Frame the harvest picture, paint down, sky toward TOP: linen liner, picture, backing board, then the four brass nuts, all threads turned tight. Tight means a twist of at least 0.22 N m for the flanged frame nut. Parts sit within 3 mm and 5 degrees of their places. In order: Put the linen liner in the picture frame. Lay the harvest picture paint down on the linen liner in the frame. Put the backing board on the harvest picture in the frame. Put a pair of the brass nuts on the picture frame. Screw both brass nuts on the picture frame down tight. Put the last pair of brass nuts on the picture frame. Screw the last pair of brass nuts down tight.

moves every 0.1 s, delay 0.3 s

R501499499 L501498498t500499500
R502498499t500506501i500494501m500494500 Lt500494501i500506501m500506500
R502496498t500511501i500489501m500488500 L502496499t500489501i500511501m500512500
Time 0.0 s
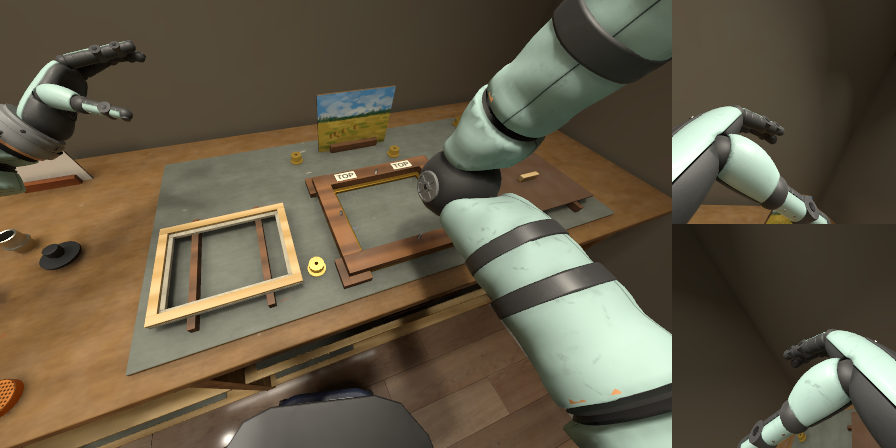C553 R560481331476519595596492526080t513490603i518589604m503590605e538546299 L433529324599497516516538409081t513510603i518411604m503411605e366544229

Rt500511501i500488501m500488500 L502496499t500485501i500512501m500512500
R501498499t500512500i500489500m500488500 Lt500487500i500511500m500512500
Rt500511500i500489500m500488500 L501498498t500489500i500511500m500512500
Rt500512500i500489500m500488500 Lt500495500i500510500m500511500
Rt500513500i500489500m500488500 Lt500494500i500504500m500505500
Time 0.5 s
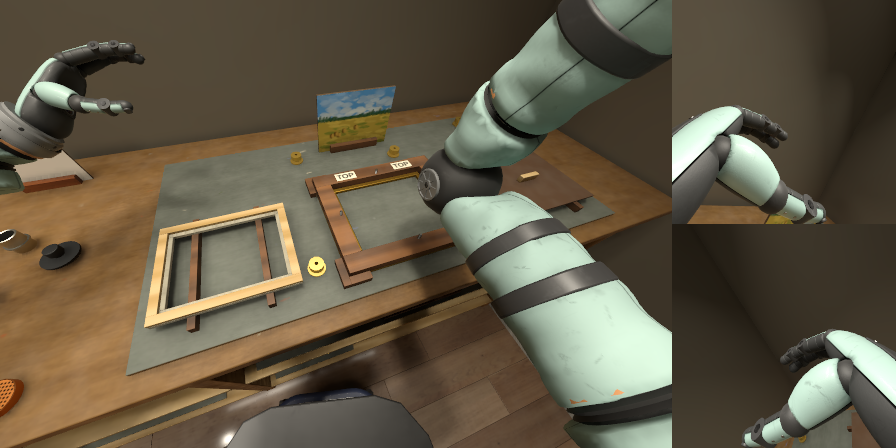C553 R560481331476519595596492526065t513500605i518577606m503578605e538546299 L434529324599497516516538409063t513498605i518423606m503422605e366543229

Rt500508500 Lt500499500i500499500m500500499
R502498498t501509499i500494499m500497499 Lt500489499i500505499m500502499
R503497497t500499500i500497500m500498500 L502497497t500499500i500503500m500502500
Rt500503500i500497500m500497500 Lt500494499i500505499m500503500
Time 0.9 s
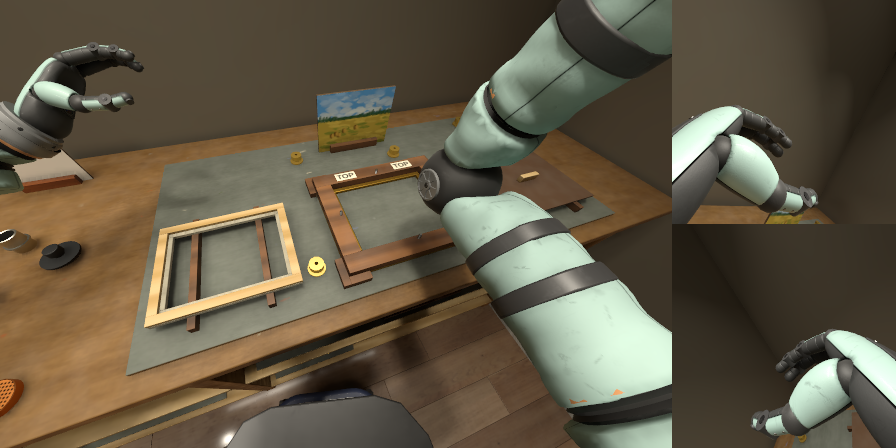C553 R560481331476519595596492526038t513514605i518564606m503564605e538546299 L433529324599497516516538409045t513490605i518432606m504432605e366543229

Rt500510498i500492498m500495499 Lt500502500i500499500
Rt499500500i500499500m500499500 Li500499500
Rt500504500i500497500m500498500
Rt500497501i500503501m500501501 L502498498
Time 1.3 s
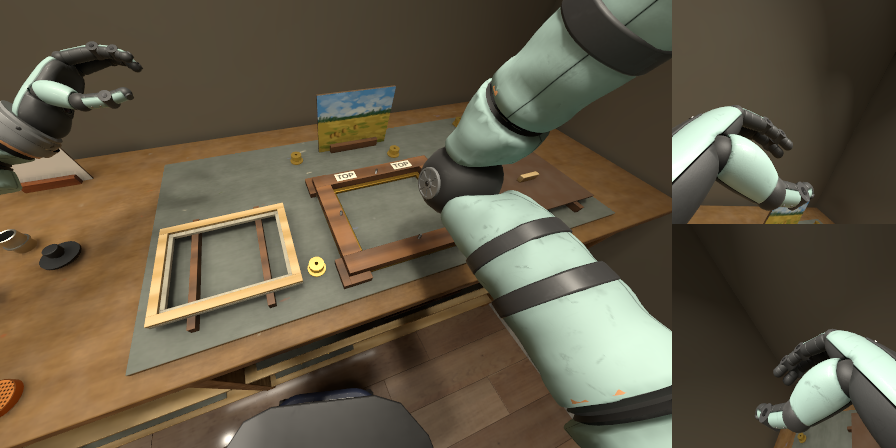C553 R560480331476519595596492526031t513517604i518560605m503561605e538545299 L434528323599496516516538409038t513485604i518435605m504434605e366543228

R502493497e503497499 L502492497e501495501
R502483495501500500500e504489495 L501483496501500500500e502485500
R502476494e506483492 L501475495e503478499
R502474495e507482491 L502473496e503477500
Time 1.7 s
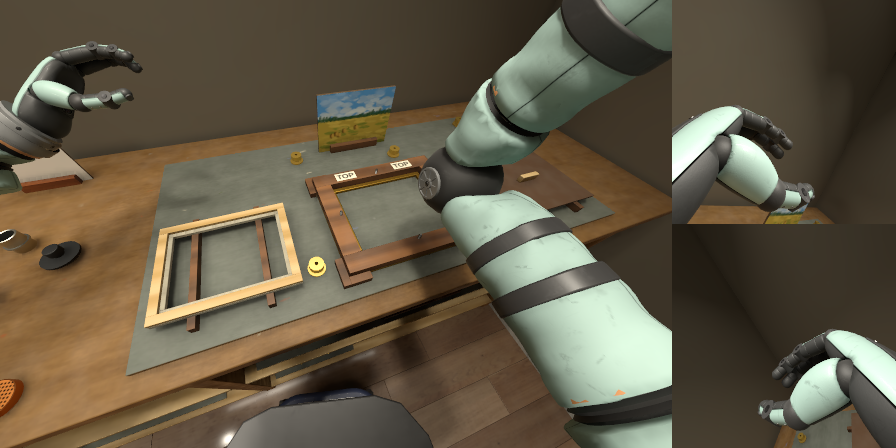C553 R560480331476519595596492526024t513521604i518557605m504559605e538545299 L434528323599497516516538409039t513486604i518434605m504435605e366543228

R502478499e508485492 L502477499e503479502
R501484503e509490492 L501484501e503482503
R501494505e508497494 L500494503e503489503
R500499504499500500500e504502497 L501499502499500500500e502496503
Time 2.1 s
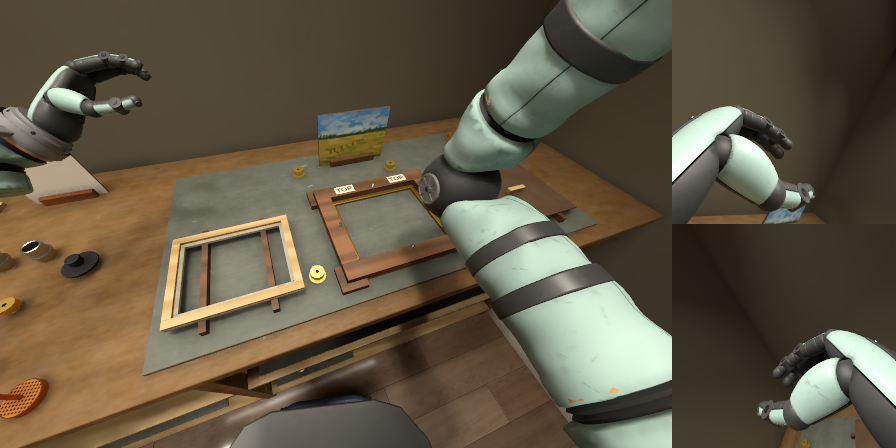C550 R559481335476518595596491526026t513520605i518559605m503559605e539546302 L433529328599496516516539409039t513486604i518434605m504435605e367543234

Re501503500 L501501501
R501499499
hold
hold
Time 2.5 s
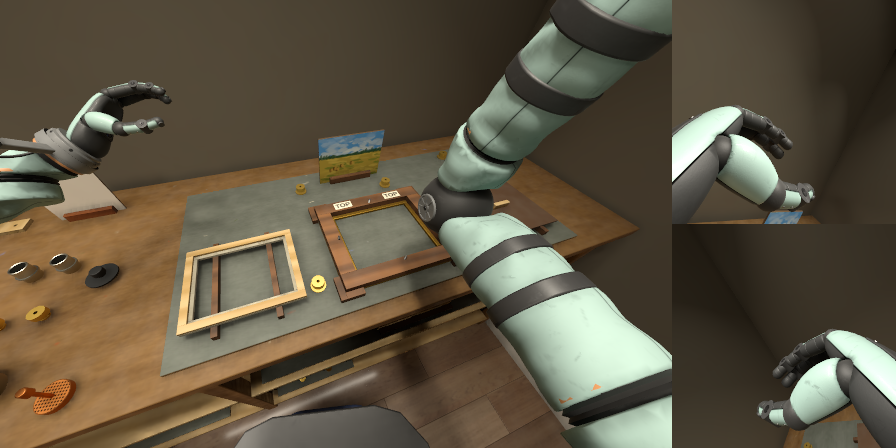C548 R559486341476519595596491526026t513520605i518559605m503559605e541553304 L433534333599496516516538409039t513486604i518434605m504435605e367547238

B500497501
B501489505
B503478510
L506497500500500501500 B505466515
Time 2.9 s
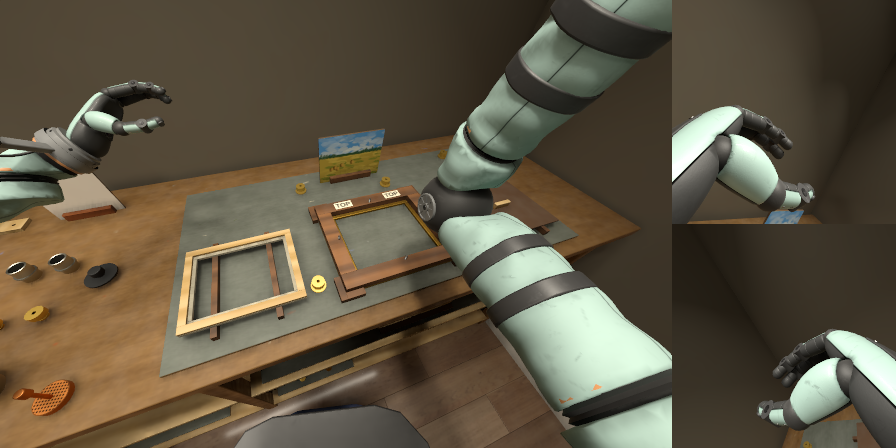C548 R559485340476519595596491526026t513520605i518559605m503559605e541552304 L433533333599496516516537409039t513486604i518434605m504435605e367546237

B507456520
B508448523
B508442526
L500498498 B509438528
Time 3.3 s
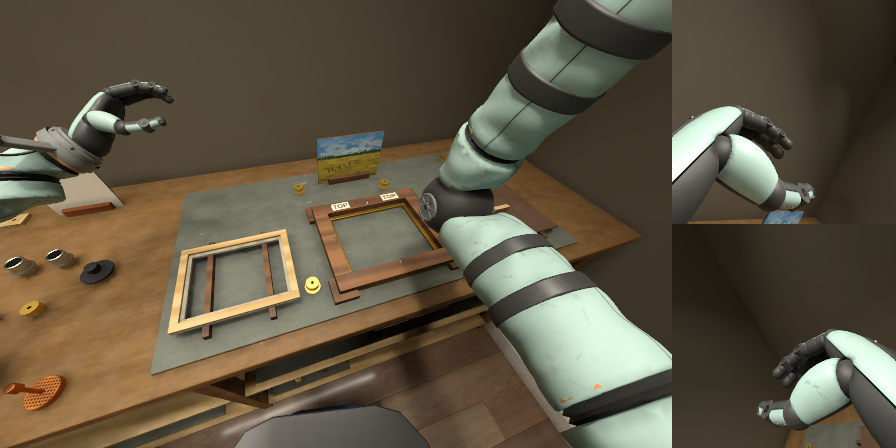C548 R560485341476519595596491526026t513520605i518559605m503559605e545552305 L434534333599496516516538409039t513486604i518434605m504435605e371547238

B510436528
B510438528
B509441526
B508447524
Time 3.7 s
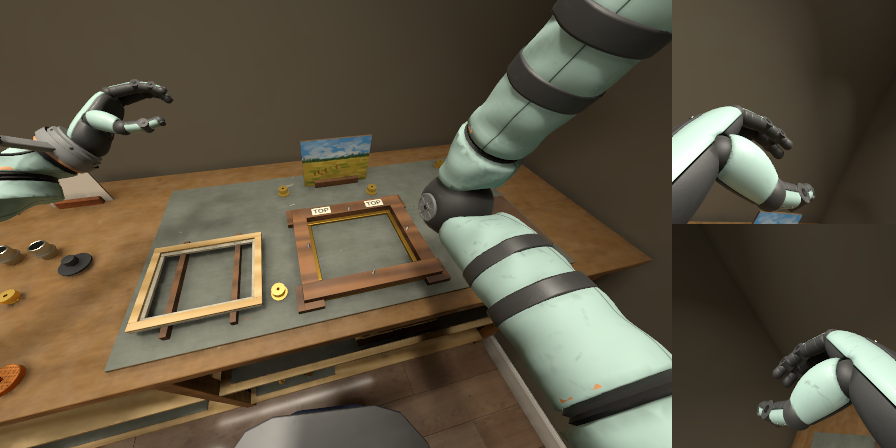C548 R559485341476519595596491526026t513520605i518559605m503559605e543552305 L433533333599497516516538409039t513486604i518434605m504435605e370546237

B506454520
B505464516
B503475511
B502487506
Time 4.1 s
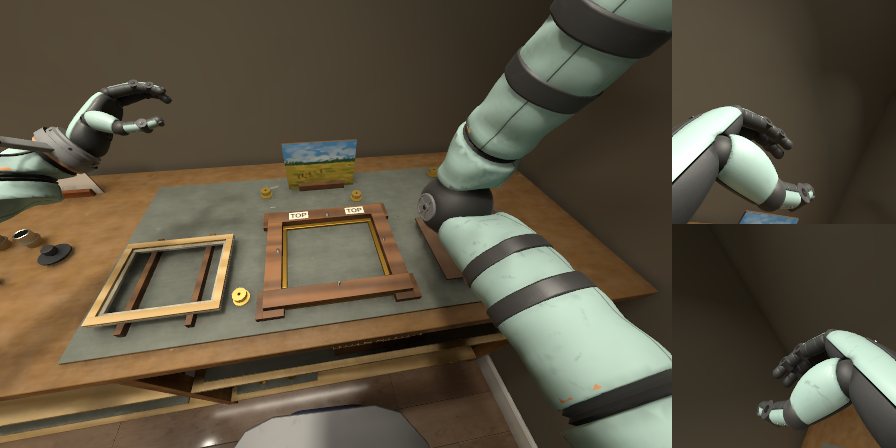C548 R559486341476519595596492526026t513520605i518559605m503559605e541552304 L432533333599497516516538409039t513486604i518434605m504435605e368546237

hold
hold
hold
hold
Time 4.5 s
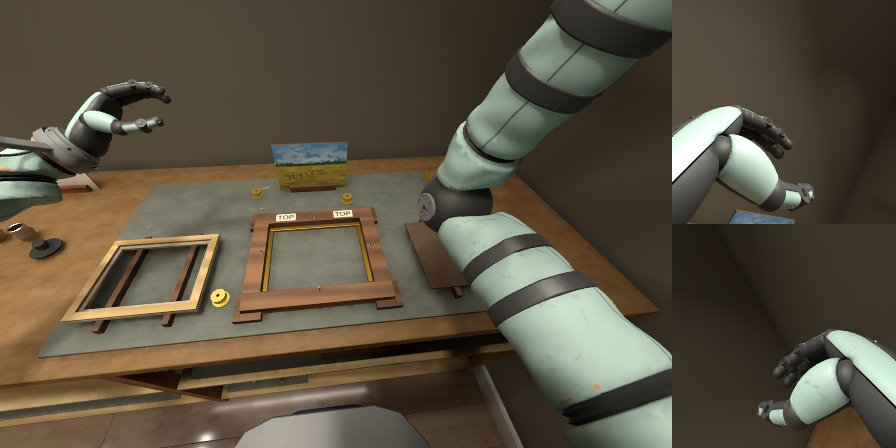C548 R559486340476519595596492526026t513520605i518559605m503559605e539552303 L432533333599497516516538409039t513486604i518434605m504435605e365546237

hold
hold
L501502500500498502500
L498512503499494508500
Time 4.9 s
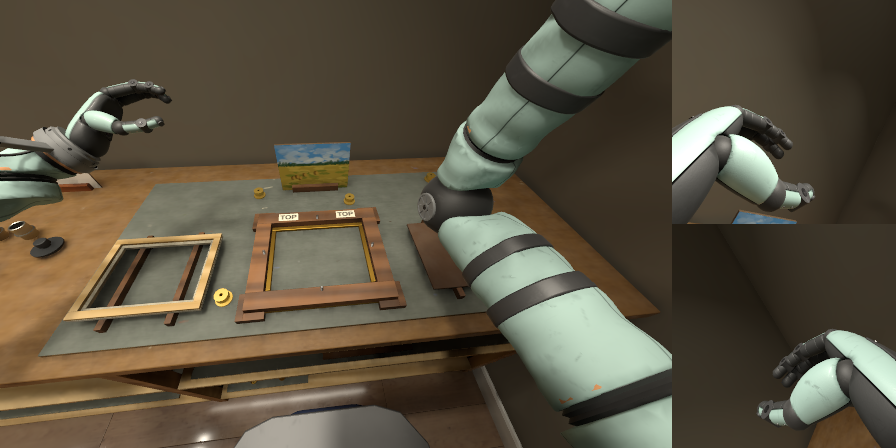C548 R559485340476519595596491526026t513520605i518559605m503559605e541552304 L433533333599497516516538409039t513486604i518434605m504435605e367546238

L495524507498488515500
L491537509497483523500
L485548507495480531500
L478556503493479538500
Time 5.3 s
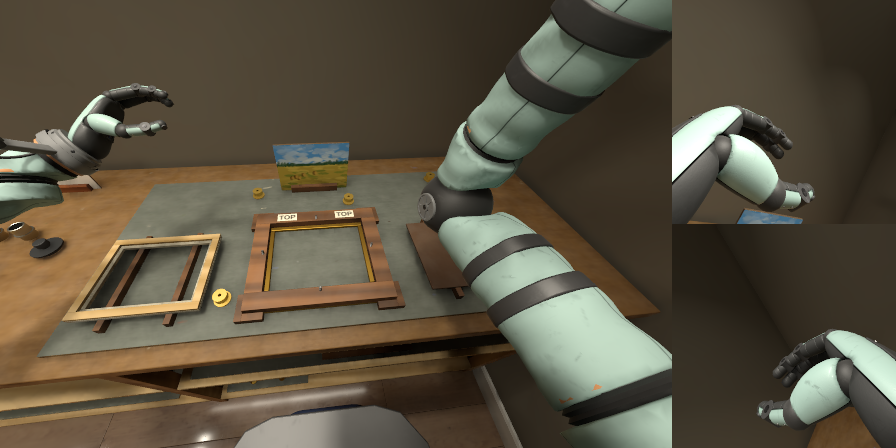C548 R559485340476519595596491526026t513520605i518559605m503559605e541552304 L432538335597505522519538409039t513486604i518434605m504435605e367546236

L471561496490480543500e498493488
L465560487488483545500e498493489
L463555479486488545500e498494489
L463545475485491542500e499494491
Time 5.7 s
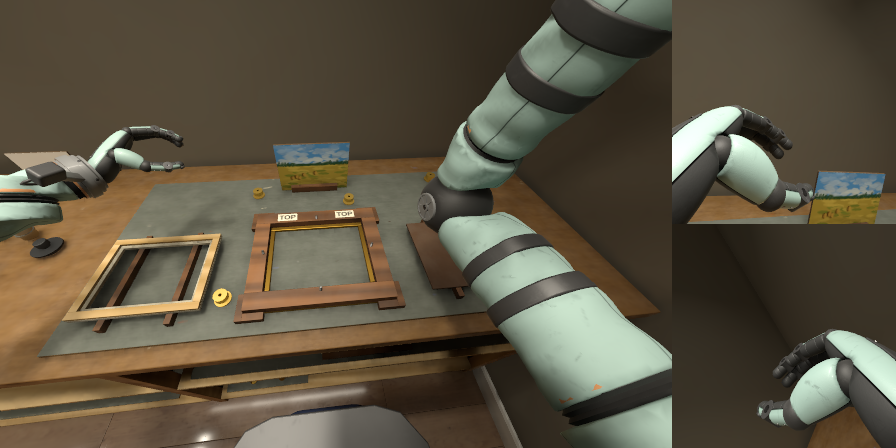C548 R559485340476519595596491526026t513520605i518559605m503559605e540552304 L423562339573551546526542413039t513486604i518434605m504435605e366545231

L468534474486494536500e500495495
L475522477488496528500e500497497
L484512485492498518500e500499499
L493503493496499508500e500502501
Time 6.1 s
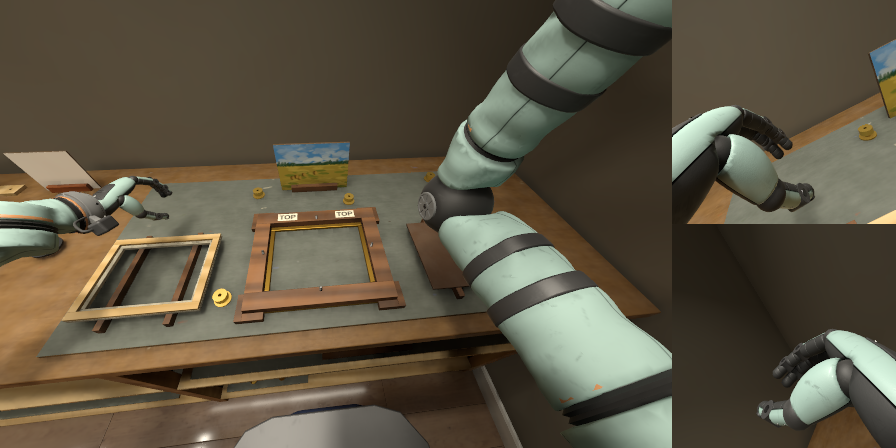C548 R559485340476519595596491526026t513520605i518559605m503559605e541552304 L405586330518590540516537409039t513486604i518434605m504435605e365542226

L499500497
L501498499500500500500
hold
L501498499
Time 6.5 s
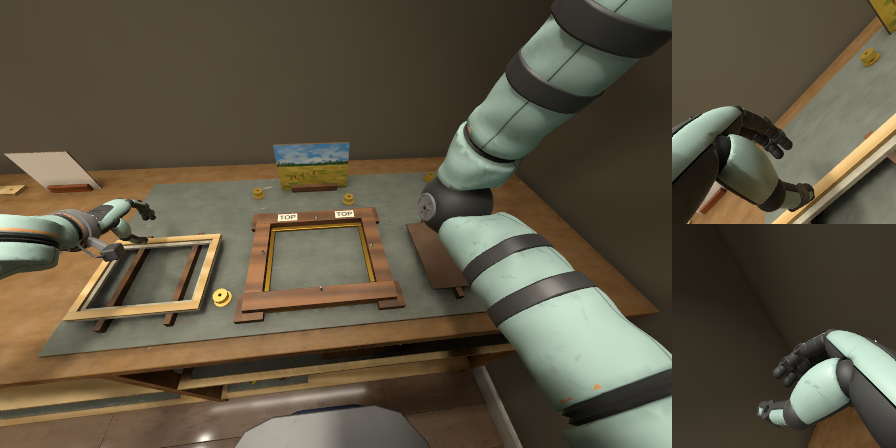C548 R559485341476519595596491526026t513520605i518559605m503559605e541552304 L398592324496595530511531405039t513486604i518434605m504435605e365541225

L500506501497500500500
L499516505493500499500
L500525506492500499500
L500529504495500500500
L501523500498500500500
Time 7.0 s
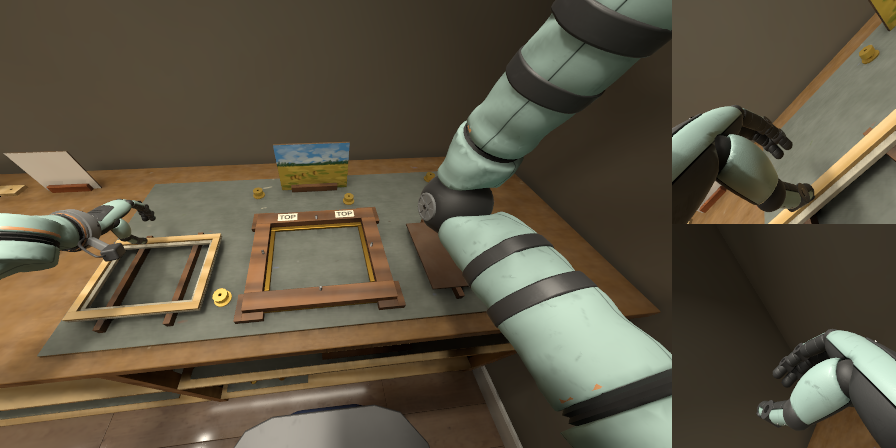C548 R559485341476519595596491526026t513520605i518559605m503559605e541552304 L397594325497596527511528404039t513486604i518434605m504435605e365544228

L501513498
L501506498
L501501499
hold
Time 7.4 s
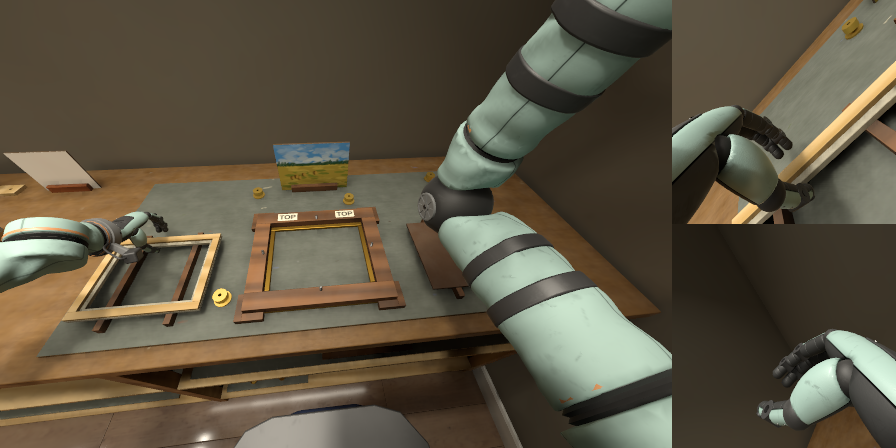C548 R559485340476519595596491526026t513520605i518559605m503559605e541552303 L397605326498598521511521403039t513486604i518434605m504435605e365551230

hold
hold
hold
hold
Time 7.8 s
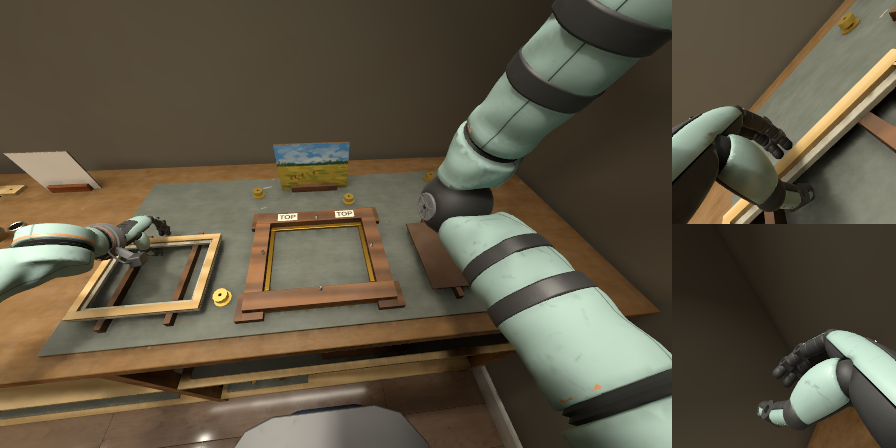C548 R559485341476519595596491526026t513520605i518559605m503559605e541552304 L397607326498598521511521403039t513486604i518434605m504435605e365552230

hold
L501498500
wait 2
Lt500499500i500501500
Lt500495500i500505500m500504500
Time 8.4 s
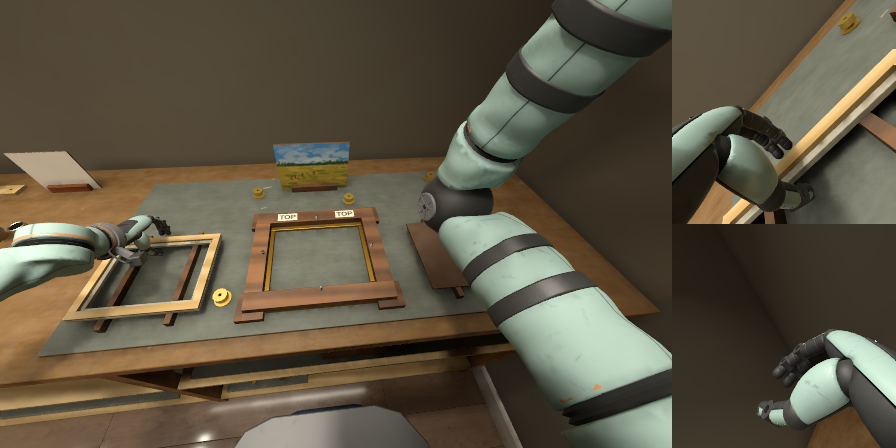C548 R559485340476519595596491526026t513520605i518559605m503559605e541552304 L397606326498598521511521403039t513486604i518434605m504435605e365552230

hold
Li500505500
Lt500496500i500505500m500504500
Li500505500m500504500
Lt500497500i500505500
Lt500496500i500505500m500504500
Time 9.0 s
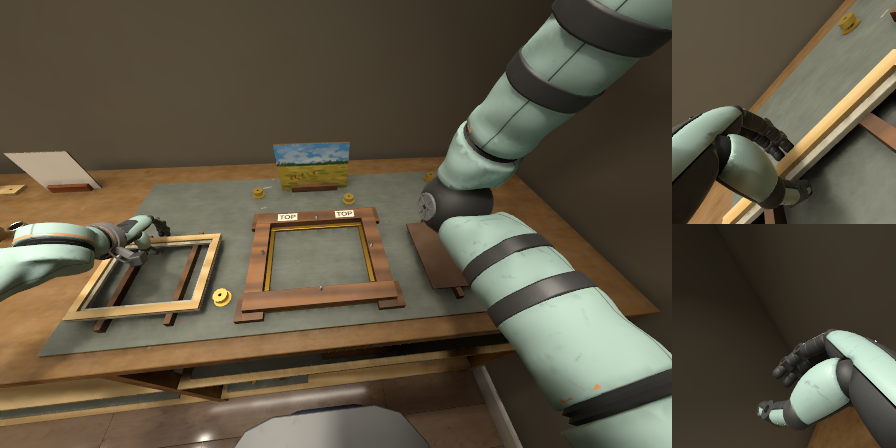C548 R559485340476519595596491526026t513520605i518559605m503559605e541552304 L397606326498598521511521403031t513482604i518439605m504438605e365552231

Li500505500m500504500
Lt500496500i500505500
Lt500501500i500500499m500504501
Li500499500m500504501
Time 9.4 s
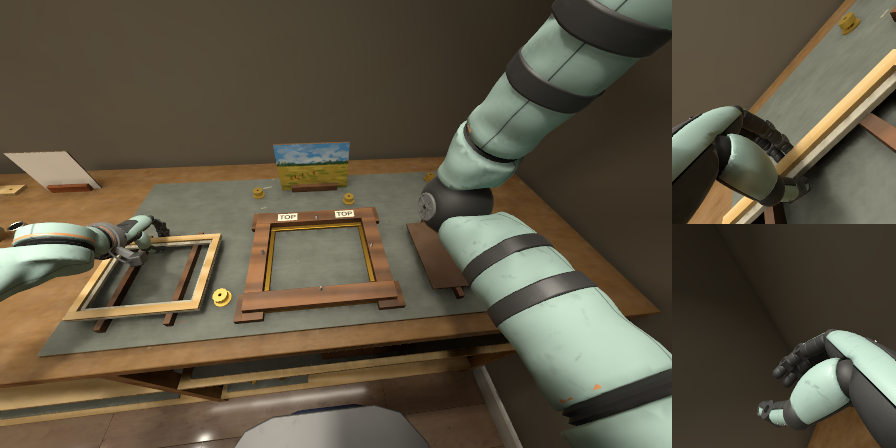C548 R559485340476519595596491526026t513520605i518559605m503559605e541552304 L397606326498598521511521403022t513478604i518445605m504443605e365552231

Lm500505500
Lt500492498i500505499m500501499
Lt501482495i499512496m500503497
Lt502474491i499516494m500505496
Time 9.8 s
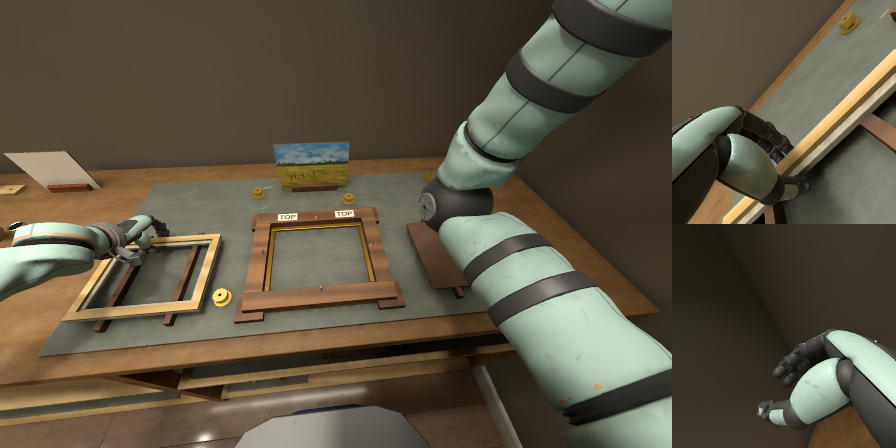C548 R559485340476519595596491526026t513520605i518559605m503559605e541552304 L397606326498598521511521403021t513480605i518445605m504447606e365552231

L501497499m500507496
L501489499i500515494
L501477499
L502462499
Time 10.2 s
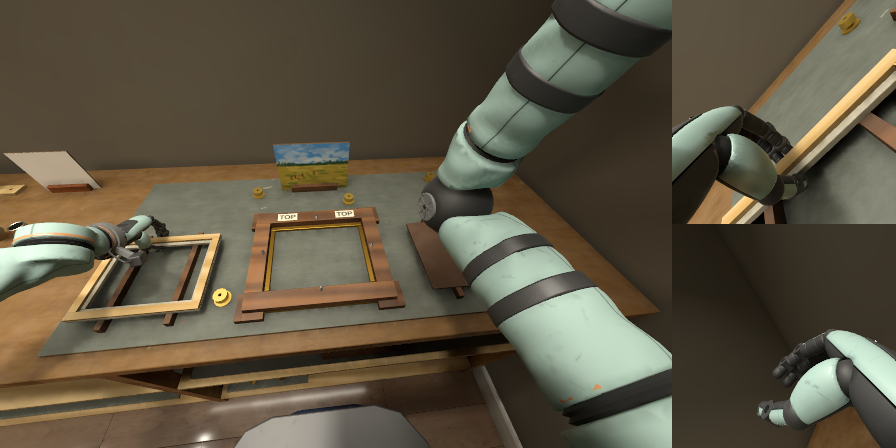C548 R559485340476519595596491526026t513520605i518559605m503559605e541552304 L397606326498598521511521403017t513476604i517447605m503446605e365552230

L504449499m500507498
L517451502
L534463505501500501500
L547479508502500501500
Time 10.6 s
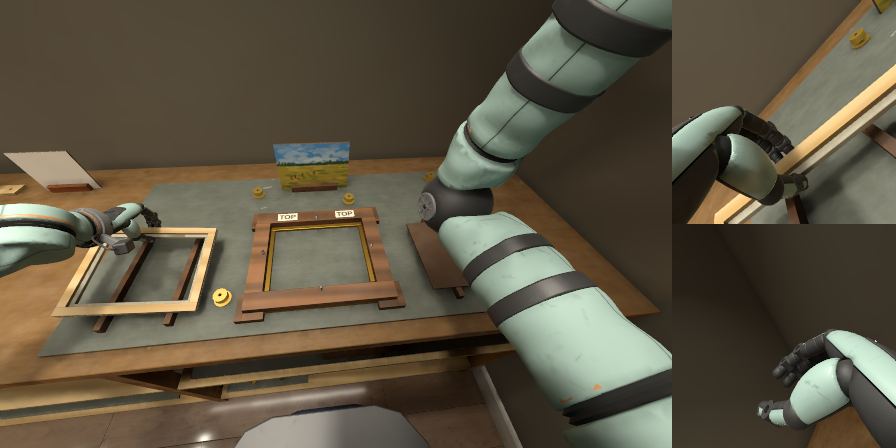C548 R559485340476519595596491526026t513520605i518559605m503559605e541552304 L398592326498598521511521403016t512477604i518449604m503447604e366543229

L554493509502500501500
L557499509503500501500
L558500508503500501500
L558500508502500502500t504476491i498513495
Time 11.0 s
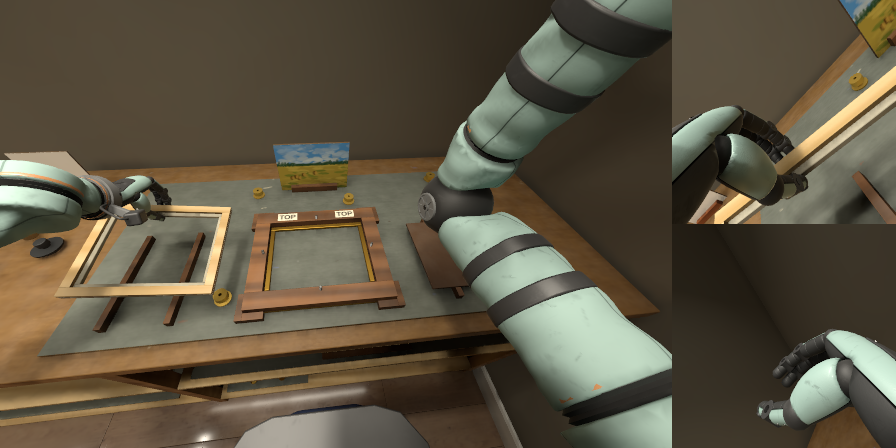C548 R559485341476519595596491526026t513520605i518559605m503559605e541552304 L413582329497597523511523403016t512477604i519449604m503447604e367546238

L558501508502500502500
L557501508503500501500
L557500508503500501500
L557500508502500501500e546508538
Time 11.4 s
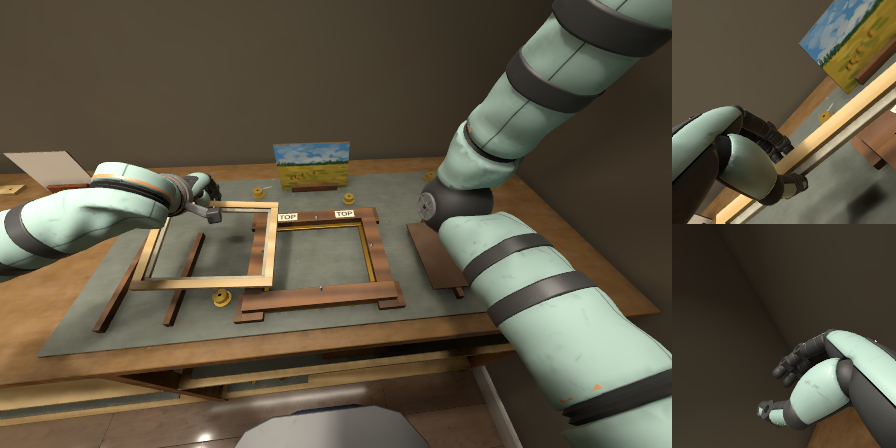C548 R559485340476519595596491526026t513520605i518559605m503559605e540552303 L438583334494596526510527404016t512477604i518448604m503447604e377557259

L557500508502501501500e548505533
L553500507503501501500e546505527
L546500506
L535500505502500500500
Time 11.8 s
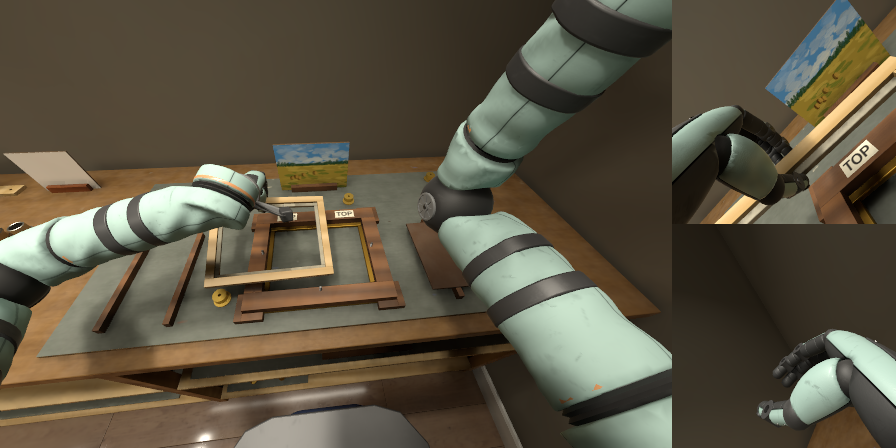C548 R559485340476519595596491526026t513520605i518559605m503559605e540552303 L462584338492595530510531405016t513477604i516448604m503448604e396563277

L522499502
L511498500
hold
hold
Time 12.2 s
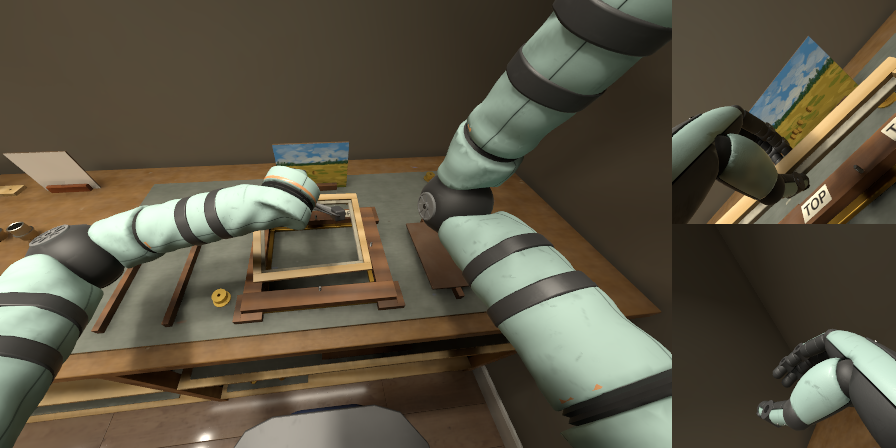C548 R559485340476519595596492526026t513520605i518559605m503559605e540552303 L481584341491594533510534406016t514477604i516448604m503448604e415565287

L499499499t501476491m501504498
hold
L500501498499503498500
L500505497498507496500
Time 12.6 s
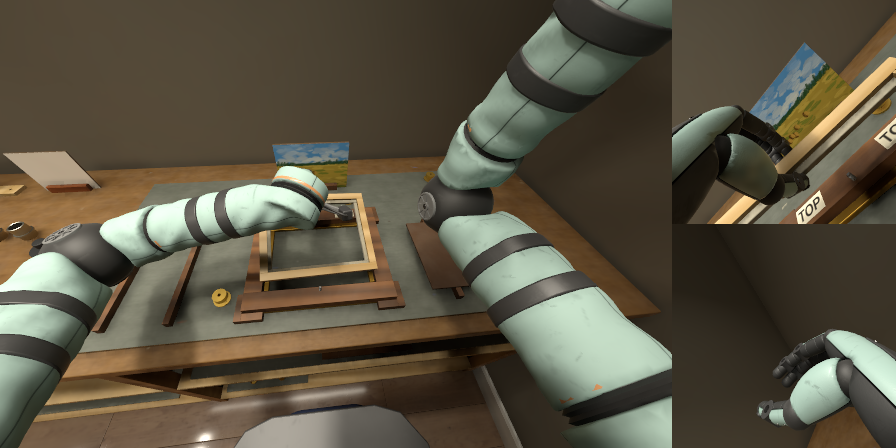C548 R559485340476519595596492526026t513520605i518559605m503559605e540552303 L482585342492594533509534406016t514477604i516448604m503448604e416565288

L500509497498506496500
L501511498
L501510499
L501507499
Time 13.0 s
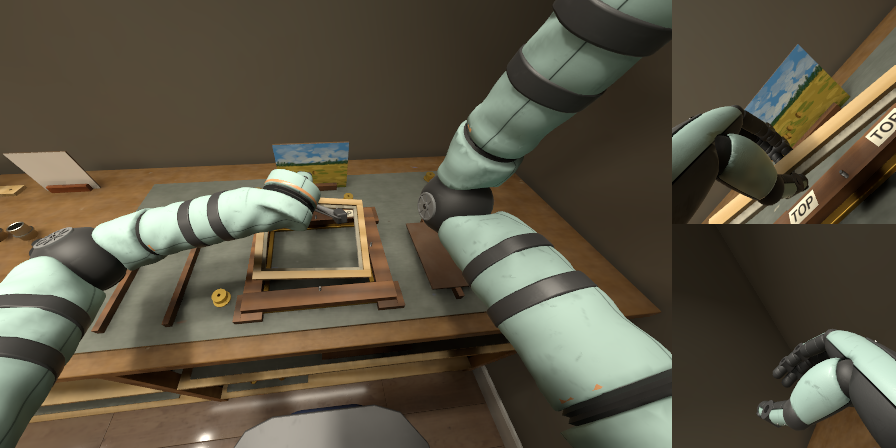C548 R559485340476519595596492526026t513520605i518559605m503559605e540552303 L482587341497595532505532405016t512477604i516448604m504448604e414566287

L502506500500501499500
L503508500500501497500
L502509500500501495500
L500509501499502494500e492504495
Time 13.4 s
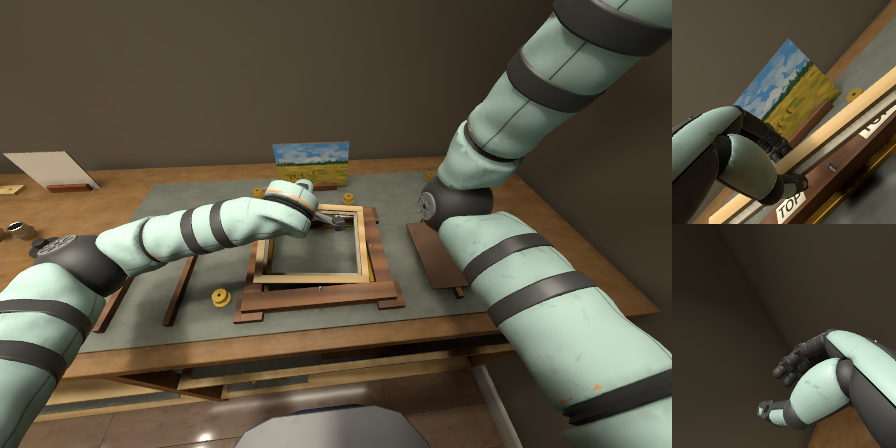C548 R559485340476519595596492526026t513520605i518559605m503559605e540552303 L483592341499595532504532405016t512477604i516448604m504448604e413569285

L498508500499502495500e492502496
L498506497499501497500
L499506496
L500506496499500499500
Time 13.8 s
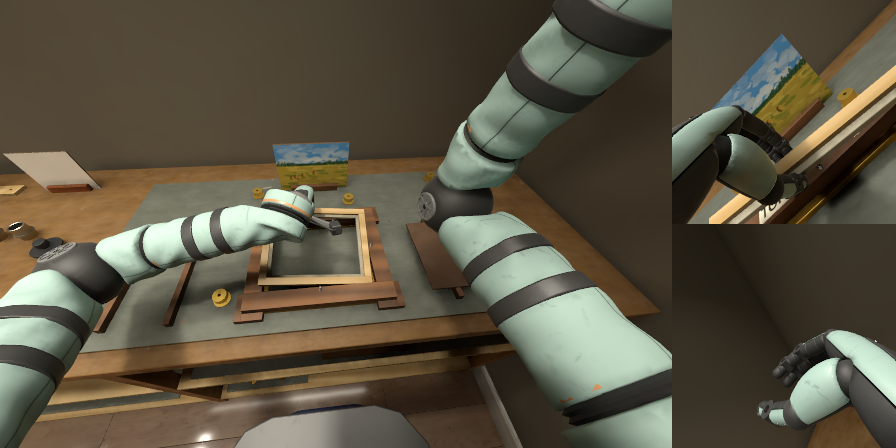C548 R559485340476519595596492526026t513520605i518559605m503559605e540552303 L483596342506595531504531405016t512476604i516448604m504447604e411571284

L501507496498500500500
L501507498498500501500t502478492i501516494m500507498
L501506499
L501506499499500500500
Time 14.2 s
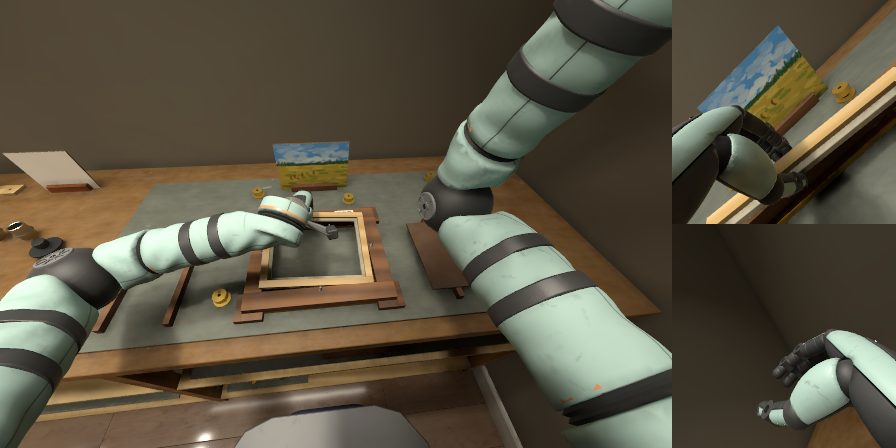C548 R559485340476519595596492526026t513520605i518559605m503559605e540552303 L483599341508595529505529404016t512475604i516447605m504446604e410572283

L500505499
L500503499
L501501499500500500500
hold
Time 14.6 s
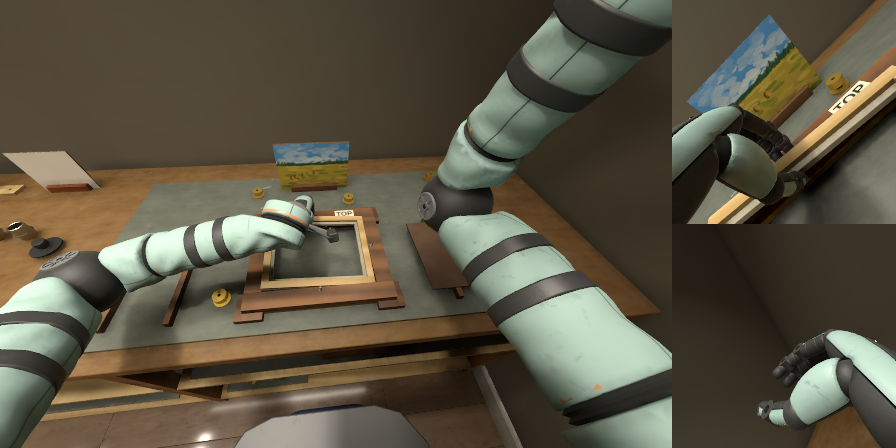C548 R559485340476519595596492526026t513520605i518559605m503559605e540552303 L483603341507596527505527404016t513475604i518446605m503446605e410574282

hold
Lt500481493i499516494
Lt500491498i499507498m500503499
Lt500501500i500499500m500499500
Li500499500
